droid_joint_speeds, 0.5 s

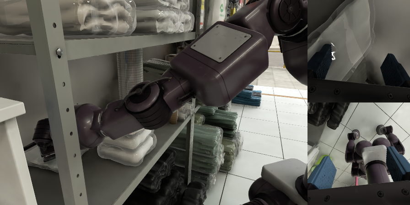R joints 102 31 -74 120 -96 91 -70, 453 68 314, 0 0 -100, 0 -100 0, 94. L joints 15 55 26 40 101 -37 -152, 486 863 68, 74 23 -63, 60 20 78, 92. Torso joints 155. Camera -293 700 474, 89 -30 -33, -32 -95 -1

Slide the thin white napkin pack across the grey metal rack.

[0.00, 0.00, 0.00, 0.00, 0.00, 0.00, 0.00, 0.00, 0.10, 0.08, 0.10, -0.39, 0.07, -0.20, -0.30, 0.00, 0.000]
